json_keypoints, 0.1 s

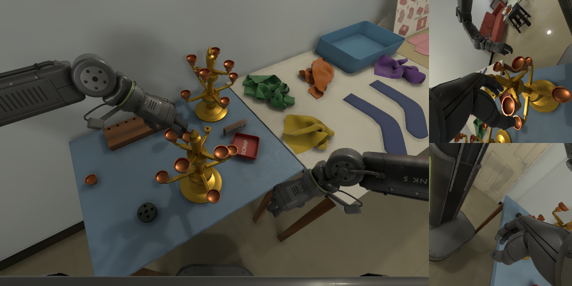R 293 -181 129, 0 0 -100, -26 97 0, 20, tips 13 23 105, 20 56 105, 5 56 106, -8 34 55, -18 33 50. L 449 118 276, 25 -6 -97, 23 97 0, 54, tips 13 -6 105, 20 -72 105, 5 -72 105, -8 -34 56, -18 -33 50. Base. Head 0 54. Camera 126 0 675, 58 0 -81, 0 -100 0
{"right": {"points": [292.7, -181.4, 249.3, 298.4, -200.7, 129.4, 287.9, -161.9, 129.3], "thumb": [12.8, 23.2, 104.7], "index": [20.0, 55.9, 105.4], "middle": [4.8, 56.0, 105.5], "ring": [-8.1, 34.0, 55.0], "little": [-18.1, 32.8, 49.8]}, "left": {"points": [418.8, 124.2, 391.4, 457.6, 153.5, 275.6, 440.7, 81.5, 275.4], "thumb": [12.8, -5.8, 104.7], "index": [20.5, -72.3, 105.5], "middle": [5.4, -72.3, 105.2], "ring": [-8.0, -33.9, 55.7], "little": [-18.0, -33.0, 49.9]}, "base": [0.0, 0.0, 0.000], "head": [0.001, 0.950]}

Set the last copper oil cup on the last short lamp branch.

{"right": {"points": [292.7, -181.5, 249.3, 298.5, -201.1, 129.3, 287.8, -161.8, 129.3], "thumb": [13.0, 23.3, 104.7], "index": [20.0, 56.0, 105.4], "middle": [4.8, 56.1, 105.5], "ring": [-8.1, 33.9, 54.8], "little": [-17.9, 32.9, 49.8]}, "left": {"points": [416.6, 162.3, 405.4, 451.7, 194.6, 289.2, 438.6, 121.9, 288.6], "thumb": [12.9, -5.9, 104.7], "index": [20.4, -71.8, 105.4], "middle": [5.3, -72.3, 105.2], "ring": [-8.0, -33.9, 55.9], "little": [-17.9, -33.0, 50.0]}, "base": [0.2, 0.0, 0.000], "head": [0.003, 0.949]}
